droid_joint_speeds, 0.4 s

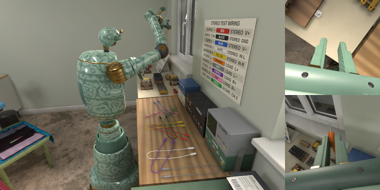R joints 111 4 -45 81 80 -117 80, 591 0 654, 87 26 -41, 28 -96 -1, 11. L joints 42 63 -38 126 86 -106 82, 466 316 175, 40 2 -91, 1 -100 -2, 23. Torso joints 314. Base. Camera -194 -1170 707, 37 84 -41, 90 -43 -7

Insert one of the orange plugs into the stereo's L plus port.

[-0.34, 0.14, -0.15, 0.28, -0.06, -0.06, 0.23, 1.00, 0.00, 0.00, 0.00, 0.00, 0.00, 0.00, 0.00, 0.80, 0.000, 0.000, 0.000, 0.000]
